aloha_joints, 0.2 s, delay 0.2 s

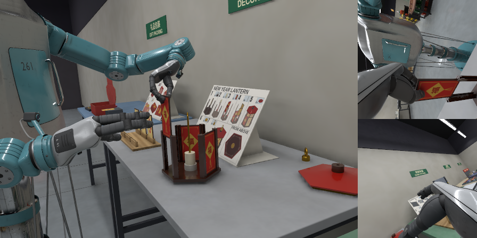R joints -32 14 0 125 32 10 44, 379 -224 265, 78 61 -13, 60 -68 43, 96, tips 15 -12 123, 21 106 124, 4 106 125. L joints 58 32 -46 73 111 -105 -132, 445 152 273, 12 -58 -80, 94 33 -9, 1, tips 15 -39 124, 21 -55 125, 4 -56 125. Torso joints 458. Base. Camera 465 -773 385, 2 98 -19, 100 -4 -7
[1.016, 0.567, -0.796, 1.275, 1.936, -1.831, -2.302, 0.02, 0.015, -0.039, 0.124, 0.021, -0.055, 0.125, 0.004, -0.056, 0.125, -0.565, 0.241, -0.006, 2.187, 0.565, 0.168, 0.760, 1.00, 0.015, -0.012, 0.123, 0.021, 0.106, 0.124, 0.004, 0.106, 0.125, 0.458, 0.000, 0.000, 0.000]

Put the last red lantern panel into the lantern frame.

[0.939, 0.534, -0.820, 1.182, 1.858, -1.788, -2.440, 0.00, 0.015, -0.042, 0.123, 0.021, -0.054, 0.125, 0.004, -0.055, 0.125, -0.565, 0.241, -0.006, 2.187, 0.565, 0.168, 0.760, 1.00, 0.015, -0.012, 0.123, 0.021, 0.106, 0.124, 0.004, 0.106, 0.125, 0.458, 0.000, 0.000, 0.000]
